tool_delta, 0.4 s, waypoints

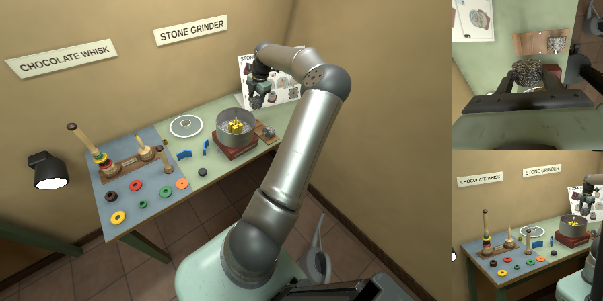R 138 521 715, -2 100 3, 56 4 -83, 57. Camera 699, 0 78 63, 100 0 0

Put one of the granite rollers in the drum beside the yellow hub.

R435522468497500499490
